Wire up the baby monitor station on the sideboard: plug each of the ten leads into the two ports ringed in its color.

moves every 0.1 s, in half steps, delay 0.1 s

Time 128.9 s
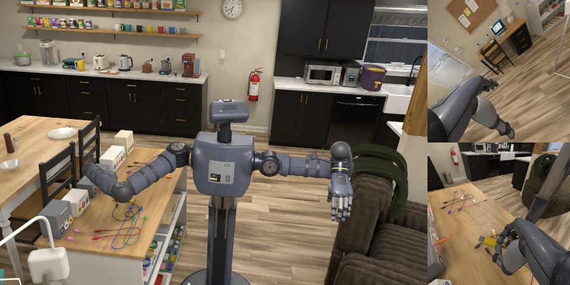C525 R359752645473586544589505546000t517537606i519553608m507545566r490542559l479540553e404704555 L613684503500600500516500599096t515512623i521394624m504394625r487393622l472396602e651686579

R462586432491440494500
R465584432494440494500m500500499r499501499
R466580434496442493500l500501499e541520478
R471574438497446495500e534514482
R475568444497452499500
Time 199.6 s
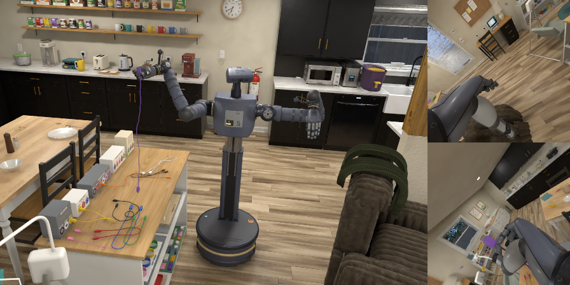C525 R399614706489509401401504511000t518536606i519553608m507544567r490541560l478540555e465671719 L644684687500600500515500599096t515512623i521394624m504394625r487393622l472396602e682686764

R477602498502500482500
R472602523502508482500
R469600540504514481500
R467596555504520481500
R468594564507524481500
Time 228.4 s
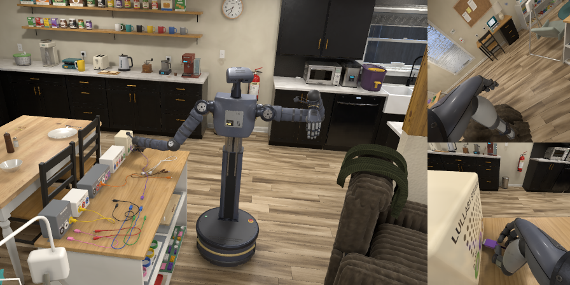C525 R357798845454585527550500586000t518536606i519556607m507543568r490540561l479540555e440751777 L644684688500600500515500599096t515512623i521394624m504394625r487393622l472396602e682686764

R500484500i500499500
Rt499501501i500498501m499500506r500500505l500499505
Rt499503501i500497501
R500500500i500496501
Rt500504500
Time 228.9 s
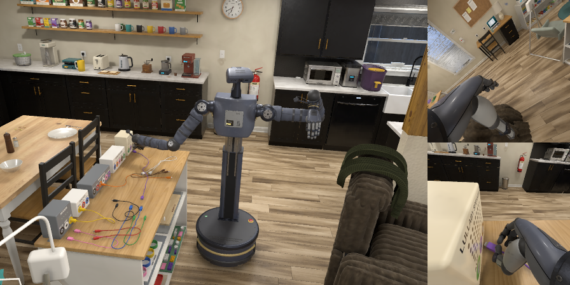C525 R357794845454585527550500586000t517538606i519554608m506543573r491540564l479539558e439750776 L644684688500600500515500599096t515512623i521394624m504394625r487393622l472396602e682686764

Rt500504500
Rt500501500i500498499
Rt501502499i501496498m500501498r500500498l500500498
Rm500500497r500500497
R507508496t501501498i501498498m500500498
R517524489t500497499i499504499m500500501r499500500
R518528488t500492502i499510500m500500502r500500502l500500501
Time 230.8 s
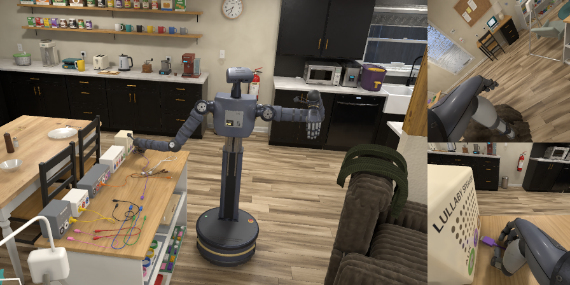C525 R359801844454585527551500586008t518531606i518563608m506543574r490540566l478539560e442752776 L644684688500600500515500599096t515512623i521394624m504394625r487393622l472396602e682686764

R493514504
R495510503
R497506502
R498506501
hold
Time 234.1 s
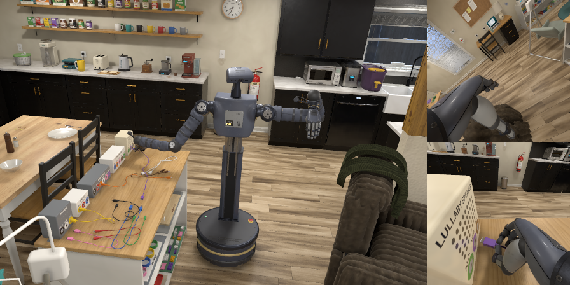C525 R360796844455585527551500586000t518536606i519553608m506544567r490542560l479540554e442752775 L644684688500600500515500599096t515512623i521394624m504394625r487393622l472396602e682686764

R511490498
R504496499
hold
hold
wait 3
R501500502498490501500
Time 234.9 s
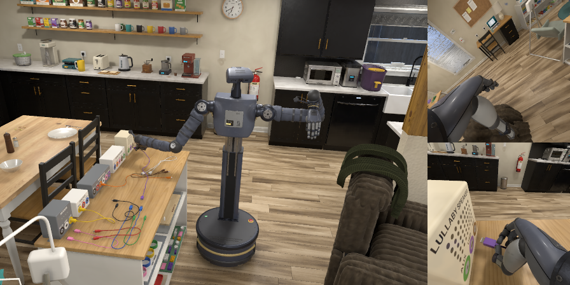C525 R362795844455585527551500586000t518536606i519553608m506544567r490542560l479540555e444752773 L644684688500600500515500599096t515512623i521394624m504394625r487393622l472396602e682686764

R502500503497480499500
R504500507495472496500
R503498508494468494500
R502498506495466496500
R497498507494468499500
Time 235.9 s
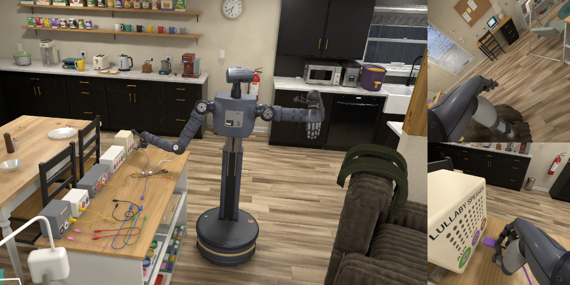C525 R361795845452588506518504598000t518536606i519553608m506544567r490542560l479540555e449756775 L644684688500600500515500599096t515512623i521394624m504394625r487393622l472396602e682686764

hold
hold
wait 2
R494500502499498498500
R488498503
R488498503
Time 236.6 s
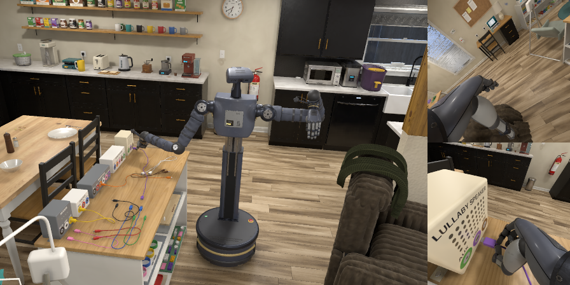C525 R360795846453588505518504598000t518536606i519553608m506544567r490542560l479540555e448756776 L644685687500600500515500599096t515512623i521394624m504394625r487393622l472396602e682686764

R491500501
R494500502
R494500502
R492500503
R491500501
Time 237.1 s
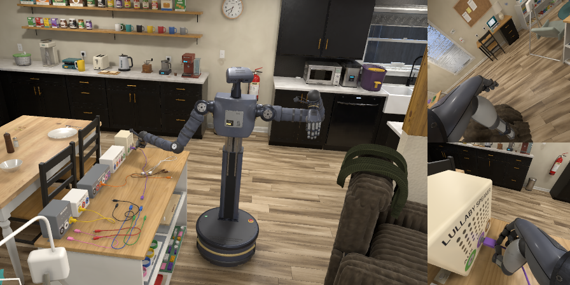C525 R358795846453588505518504598000t518536606i519553608m506544567r490542560l479540555e446755777 L644685688500600500515500599096t515512623i521394624m504394625r487393622l472396602e682686764

hold
R496498501
hold
Ri501496498
R496500501t501505498i501495497l500500499
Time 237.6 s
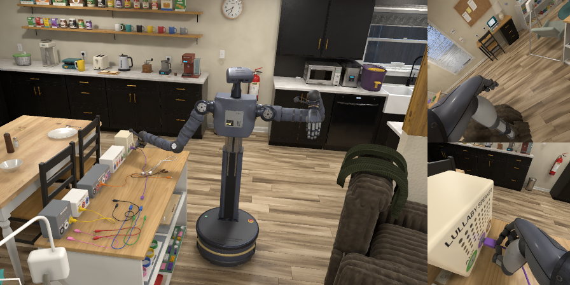C525 R357794846453588505518504598000t517536606i519553608m506544567r490542560l479540555e445755778 L644685688500600500515500599096t515512623i521394624m504394625r487393622l472396602e682686764

R491500501t501508496i501492495m500500499r500500499l500501499
R486498500t501510495i501490494m500500498r499500498l500501498
R483498499i502490494m500500497r499501497
R480498499l500501498
R474498498m500501498r500501498
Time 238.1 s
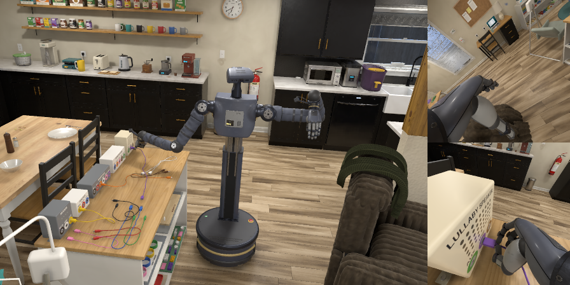C525 R357794846453588505518504598000t517537606i521553609m506544565r490542558l478541553e445754778 L645685688500600500515500599096t515512623i521394624m504394625r487393622l472396602e682686764

R476500499
R476498499
R471498500
hold
R472498502
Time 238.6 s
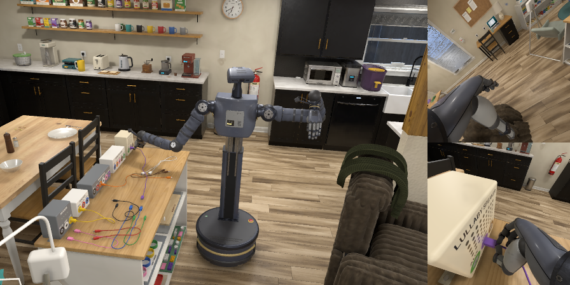C525 R356794846453588505519504598000t517537606i520554608m506545563r490543557l478542552e443754779 L645685687499600500515500599096t515512623i521394624m504394625r487393622l472396602e682686764

R484498501
R497500502
R501500502
R504500499500498500500
R506500498
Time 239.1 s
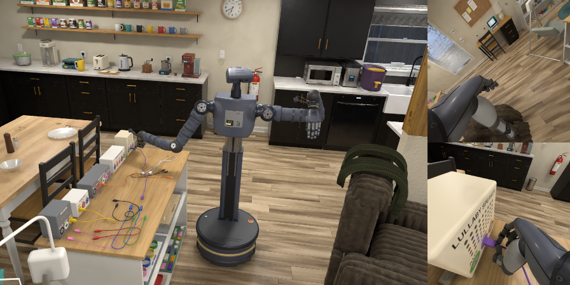C525 R356794846452588505518504598000t517537607i520553609m506545563r490543557l478542552e444754778 L644684688500600500515500599096t515512623i521394624m504394625r487393622l472396602e682686764

Ri501490494m500500499r500500499l500500499
Rt501510494i501489493
hold
Rt501509495i501490494
Rt501510495i501489493
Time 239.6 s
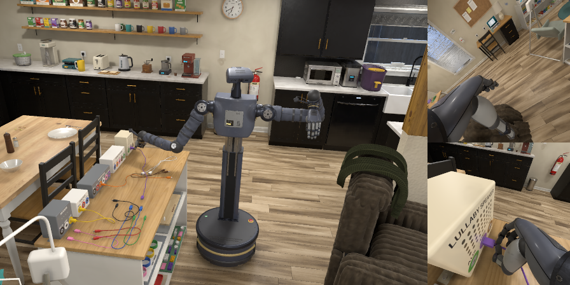C525 R357794846452588504517504598000t518537606i520553609m506545562r490543556l478542551e445755778 L644684688500600500515500599096t515512623i521394624m504394625r487393622l472396602e682686764

hold
R504500499
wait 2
Rt501508496i501492495
R500500500t501507497i501493495
Rt500505497i500494496
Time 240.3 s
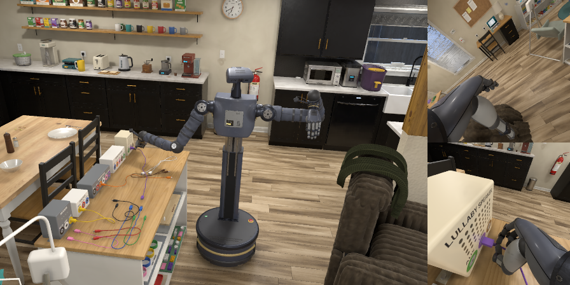C525 R357794846453588504517504598000t518537607i520553609m506545562r490543556l478542551e445755778 L644684688500600500515500599096t515512623i521394624m504394625r487393622l472396602e682686764

R500500500t501507496i500493495
R502498499t500506497i500494496
R504498499t501505497m500500501
Rl501500501
R497500499r500500501
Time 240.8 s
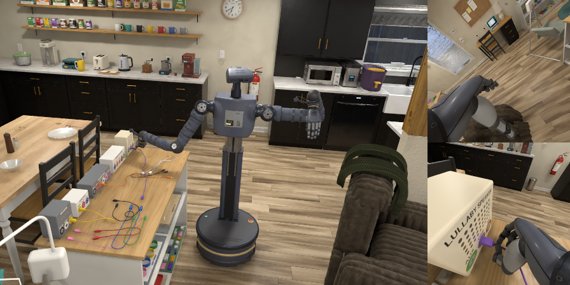C525 R358794846452588504517504598000t517538606i519552608m506545563r490543556l478542551e446755777 L644684688500600500515500599096t515512623i521394624m504394625r487393622l472396602e682686764

R488500501t500504498m500500501
R483498499r500500501
R478498500m500499502r500500501l501499501
R481502500t501504499m500499502r500499502l501499502
R481502500m500499503
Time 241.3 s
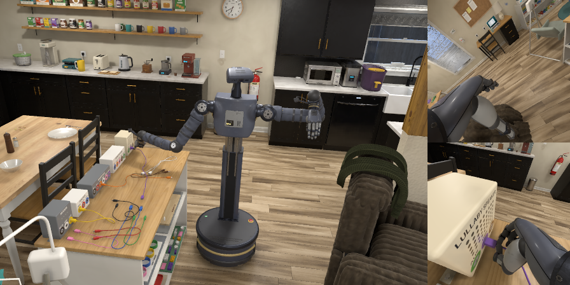C525 R355794846453588504517504598000t517539605i520550606m506544564r490543557l479541552e444754778 L644685687500600500515500599096t515512623i521394624m504394625r487393622l472396602e682686764

R475502502r500499502
R471502503m500500502l500500501
R471506503m500500502r500500502l500500502
Rr500500501
R506510498t502504498i501496498m500501500l501500500
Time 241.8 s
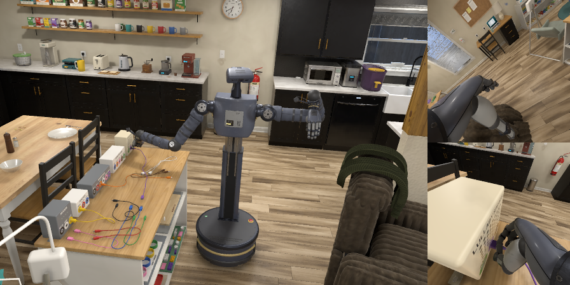C525 R351793846452588505517504598000t517540605i519550606m507543568r490541560l478541555e441753780 L644684688500600500515500599096t515512623i521394624m504394625r487393622l472396602e682686764

R523512499t501505498i501495498r500500499l500500499
R531512499t501506498m500501499r500500498
R523510499i501494497m500500498l500500499
R512506499t501507497r500501498l500500499
Rt501508496i501493496m500500498l500501498
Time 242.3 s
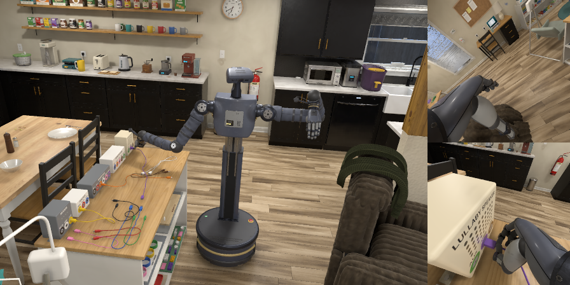C525 R356794846452588505517504598000t518540606i520550607m507544566r490542559l478540554e444754778 L644685687500600500515500599096t515512623i521394624m504394625r487393622l472396602e682686764

R502504499t501509495m500500498r500501498
Ri501492495
Rm500501498l501500499
Rr499501499
Rl500500499
Ri502493496
R500500500t501506497i501495497m500500499r500500499l500501499
Rt501501498i500501499m500500502r500499501l501500501
R500502500t500494500i499510501m500498507r501496504l501498506
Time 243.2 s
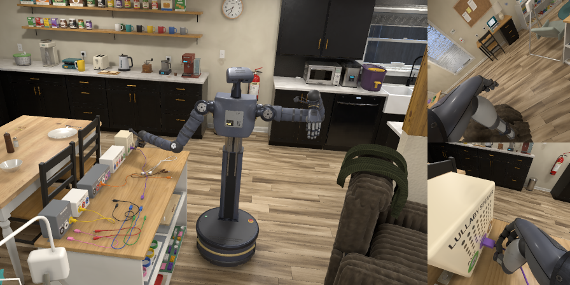C525 R357794846452588504517504598000t517540606i519550607m507545563r490543556l478542551e445755778 L644685688500600500515500599096t515512623i521394624m504394625r487393622l472396602e682686764

Rt500489502i498514501m500497509r500499507
R500500500m500499508r500499505
Rt500495500r500500503
Rt500499499m500500502r500500502l500500502
Rm500500502r500500502
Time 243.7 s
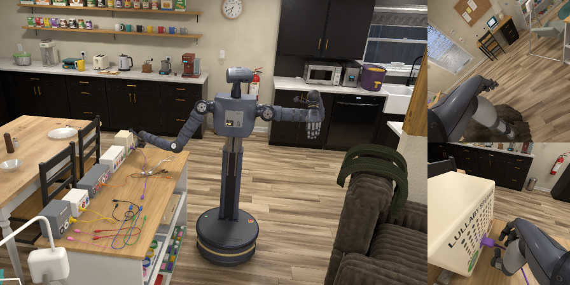C525 R357794846452588504517504598009t517530607i518564608m507543573r490541563l478540557e445755778 L644684688500600500515500599096t515512623i521394624m504394625r487393622l472396602e682686764

Rr500500502
Rr500500502l501500501
R500498500t500501500i500499500
R501494502r500500501
R504486499
R512478497
R523470495
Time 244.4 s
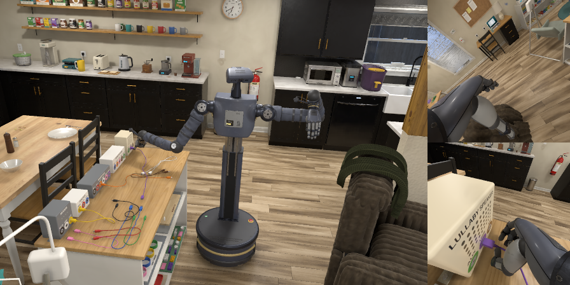C525 R357793846452588504517504598008t517531606i518564608m507543574r490541566l479540559e445755777 L644684688500600500515500599096t515512623i521394624m504394625r487393622l472396602e682686764

R534462490500498500500
R542460480500494500500
R544466461500488500500
R541476442501482497500
R532488421501474497500
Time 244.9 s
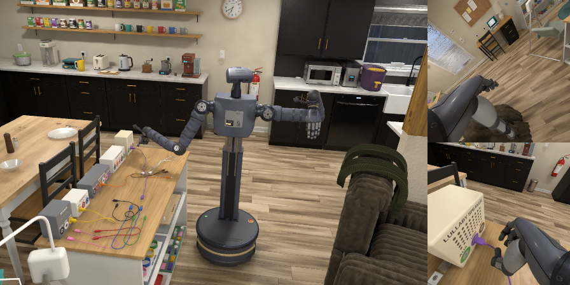C525 R366784841452588502513504599008t517531606i518564608m507543574r490541566l479540559e452756770 L644684688500600500515500599096t515512623i521394624m504394625r487393622l472396602e682686764

R525496407501468497500
R522502399501466497500
R519504399501466497500e568510472
R519504399501464497500
R521502397501464497500
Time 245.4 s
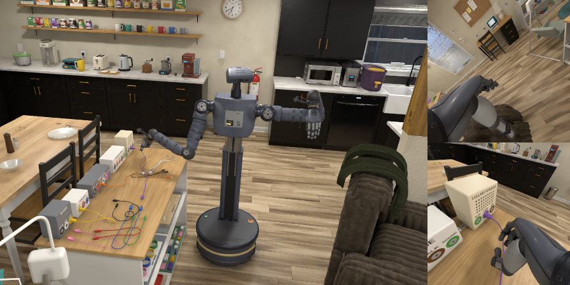C525 R373782817455589490485503599008t517531606i518563608m507543574r490541566l479540559e468758760 L644685687500600500515500599096t515512623i521394624m504394625r487393622l472396602e682686764

R520502396501464497500
R519504394502464499500
R519504394502462499500
R519502394502462499500e553504501
R519502394502462499500e547518531
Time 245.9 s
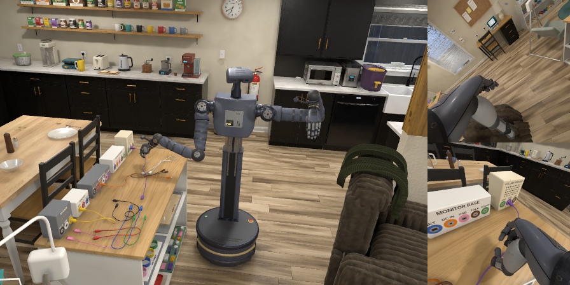C525 R379783788463590478453502588008t517531606i518563608m507543574r490541566l479540559e484758754 L644685687500600500515500599096t515512623i521394624m504394625r487393622l472396602e682686764

R520504393502462499500e540530557
R520504393501462497500e526532569
R520504393501462497500e509530571
R519504391502462499500e494526571
R519504391502462499500e479522566
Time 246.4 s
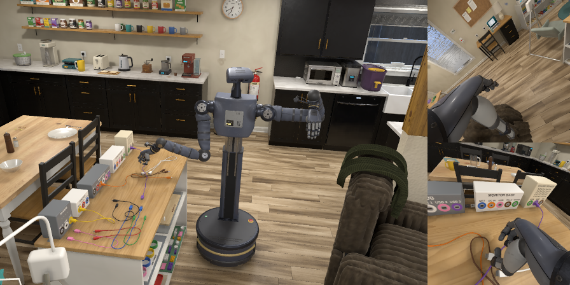C525 R385784759473591469426501567008t517531606i518563608m507543574r490541566l479540559e493765767 L644684688500600500515500599096t515512623i521394624m504394625r487393622l472396602e682686764

R519502391502462499500e463518563
R518502392502462499500e448512559
R518502392502460499500e434506553
R518502392502458499500e423500546
R515504396502458499500e412494541
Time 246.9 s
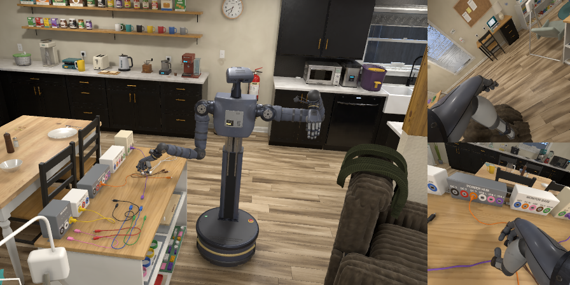C525 R392784730486592464407500538008t517531606i518563608m507543574r490541566l479540559e483769783 L644684688500600500515500599096t515512623i521394624m504394625r487393622l472396602e682686764

R514508405502460499500e415488527
R511512416502468499500e440486504
R509516430500476500500
R506520441500484500500
R504522452498490501500
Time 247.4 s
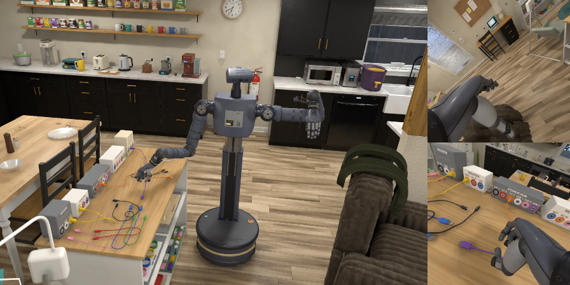C525 R397788706498593464400501507008t517531606i518563608m507543574r490541566l479540559e466766786 L644684688500600500515500599096t515512623i521394624m504394625r487393622l472396602e682686764

R503522462
R503520472500498500500
R501514480
R501506487
R501504494
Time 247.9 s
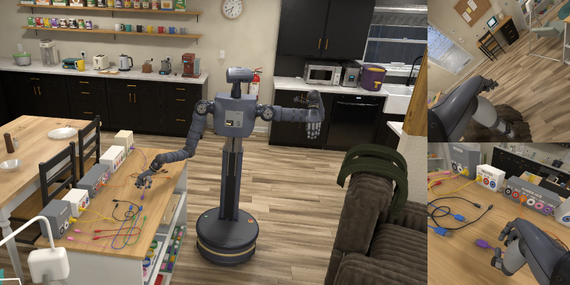C525 R398793696500593464400500502008t517531606i518563608m507543574r490541566l479540559e466765780 L644684688500600500515500599096t515512623i521394624m504394625r487393622l472396602e682686764

hold
hold
hold
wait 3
R499506498
R498514497
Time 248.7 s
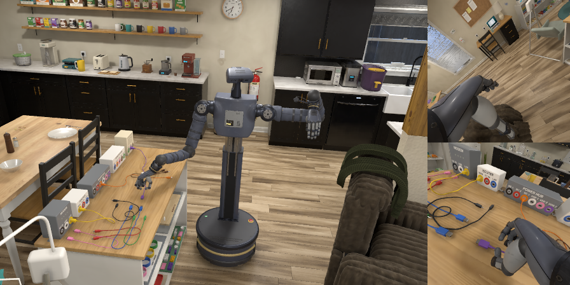C525 R398793695500593464400500502008t517531606i518563608m507543574r490541566l479540559e466765779 L644685688500600500515500599096t515512623i521394624m504394625r487393622l472396602e682686764

R497524492498498501500
R497530488
R499532488
R499526488
R499520491
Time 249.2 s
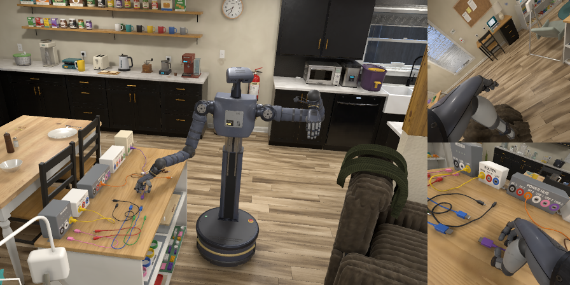C525 R397800693500593464400500501008t517531606i518563608m507543574r490541566l479540559e466765778 L644684688500600500515500599096t515512623i521394624m504394625r487393622l472396602e682686764

R499514496
R501512497
R501508497
hold
hold
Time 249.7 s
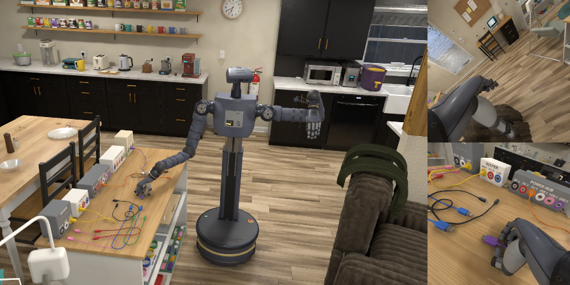C525 R397803692500593463400500501008t517531606i518563608m507543574r490541566l479540559e467764777 L644684688500600500515500599096t515512623i521394624m504394625r487393622l472396602e682686764

Rt500503500i500496500
Rt501504500i501495500
Rt500504500
Ri501495500
Ri500495500
Rt500502500i500495500
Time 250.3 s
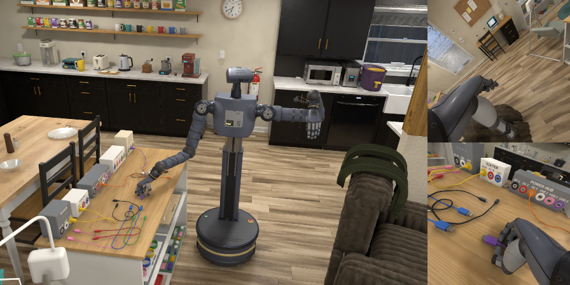C525 R397804692500593463400500501001t518535606i519558608m507543574r490541566l479540559e467764777 L644685688500600500515500599096t515512623i521394624m504394625r487393622l472396602e682686764

Rt500500499i500498499
Rt501502499i501497498m500500497r500500497l500500498
hold
R500498500t500502500i500498500m500500497r500500497l500500497
R500494500m500500497r500500497
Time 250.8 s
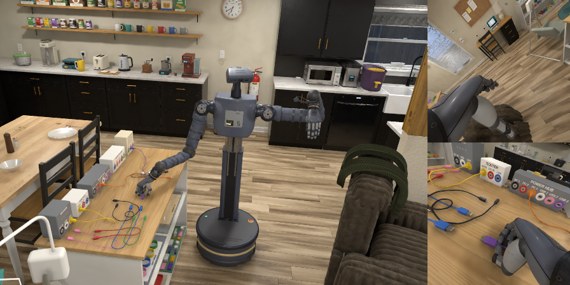C525 R397804692500593463400500501000t518536605i519554607m507543572r490541564l479540558e467764777 L644685688500600500515500599096t515512623i521394624m504394625r487393622l472396602e682686764

R499490498m500500497l500501498
R499488498t500502499i500498499r500501498
R500482500t500503499m500501498
R500476500i500497499
R498472501
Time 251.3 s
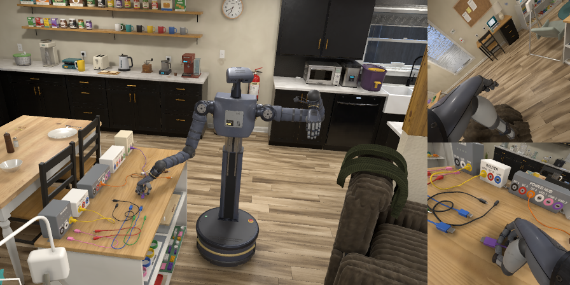C525 R397801691500593463400500501000t517536606i519554608m507544568r490541560l478541555e466764777 L644684688500600500515500599096t515512623i521394624m504394625r487393622l472396602e682686764

R498472501
R500474500
R500480500
R500488500
R500494500
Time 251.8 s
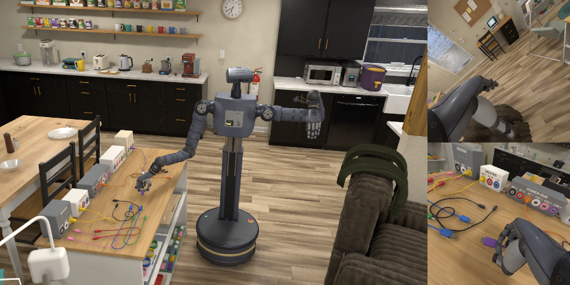C525 R397794692499593463400500501000t517536606i519554608m507544568r490541560l478541555e466764776 L644684688500600500515500599096t515512623i521394624m504394625r487393622l472396602e682686764

hold
hold
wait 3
R499496506500502500500t501503499i501497498r500500499l500500499
R498490511m500500499e494500509
R494482521500504500500
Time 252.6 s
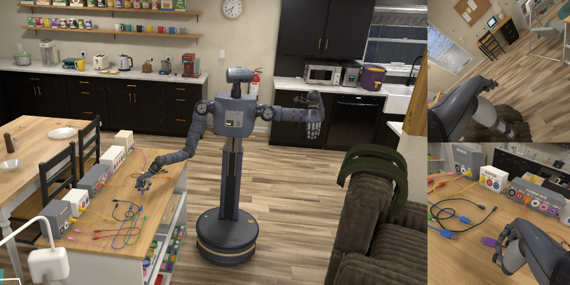C525 R397793692499593463400500501000t517536606i519554608m507544568r490541560l478541555e466764776 L644684688500600500515500599096t515512623i521394624m504394625r487393622l472396602e682686764

R490476533500508500500
R488476547500514500500
R486478555499522498500
R485482565499532498500
R482490574499540498500e504506524
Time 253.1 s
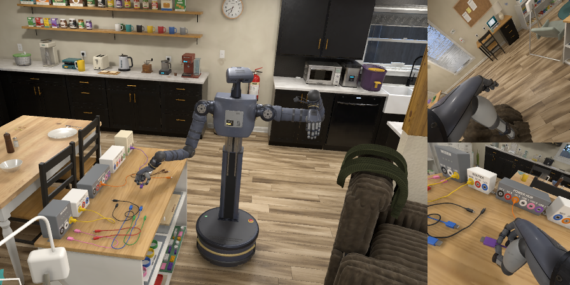C525 R394788701496593463401500512000t518537606i519553608m507544567r490541559l478541554e466765781 L644684688500600500515500599096t515512623i521394624m504394625r487393622l472396602e682686764

R479496581500546500500t500504498i500496498m500500499r500501499l501500499e494504530
R477498585502548499500e500504522
R478500586501548497500t500505498m500500498r499501498l500501498e514506507
R477502589499548498500i501495498m500500498r499501498e525506498
R479502591500546500500
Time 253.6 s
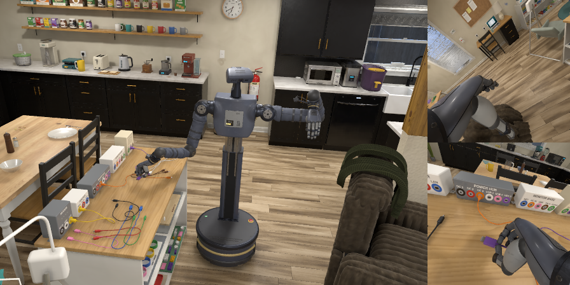C525 R388786723483593467414502551000t517537606i519553608m507544566r490542558l479541553e468767786 L644684688500600500515500599096t515512623i521394624m504394625r487393622l472396602e682686764

R479500591500546500500m500501498r500501498l500500499
R477500592500544500500
R474500591499544498500
R474502591499546498500
R476500590500546500500e486498504
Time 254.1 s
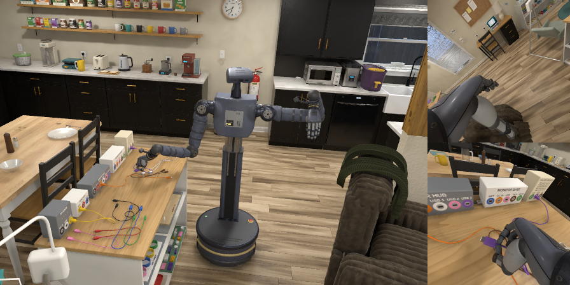C525 R382786748471592475442503581000t517537606i519553608m507545563r490543556l478542551e471767786 L644684688500600500515500599096t515512623i521394624m504394625r487393622l472396602e682686764

R478500586500544500500
R478500586500542500500
R477500582500540500500
R480500575500536500500
R481500570500534500500
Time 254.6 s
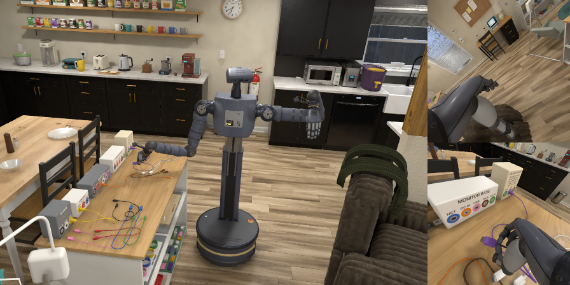C525 R375787771464592488478504597000t517537606i519553608m507545563r490543556l478541551e467767786 L644684688500600500515500599096t515512623i521394624m504394625r487393622l472396602e682686764

R481500565500534500500e473492506
R483500564500532500500
R483498564500530500500
R485500558500528500500
R486500548500524500500
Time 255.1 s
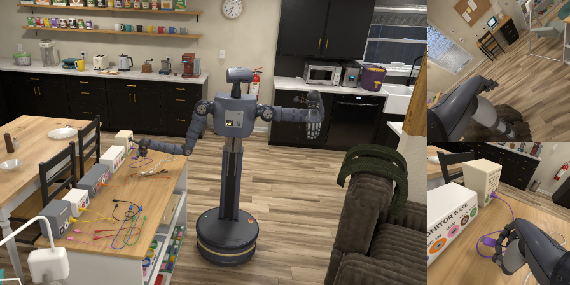C525 R370787790462592498508505600000t517537606i519553608m507545563r490543556l478541551e461764787 L644684688500600500515500599096t515512623i521394624m504394625r487393622l472396602e682686764

R489500534500518500500
R493498522501512502500
R498500511
hold
R501500502500500500500
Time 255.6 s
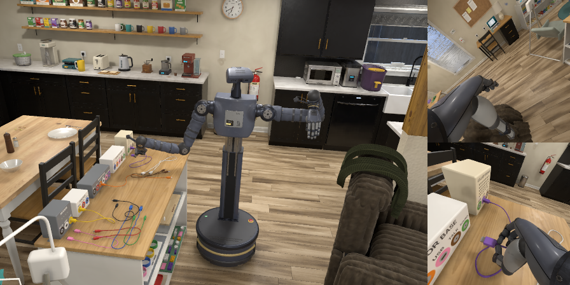C525 R368787798461592504522505597000t517537606i519553608m507545563r490543556l478541551e457763787 L644684688500600500515500599096t515512623i521394624m504394625r487393622l472396602e682686764

R500500500
B501500500
B507500500
B518500500
B532500500
B544500500
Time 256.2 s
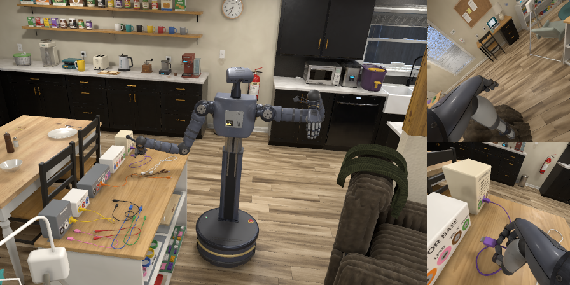C525 R367787796461592504523506597000t517537606i519553608m507545563r490543556l478541551e456763784 L644684686500600499515501599096t515512623i521394624m504394625r487393622l472396602e681686761

B554500500
B561500500
B564500500
B564500500
B561500500
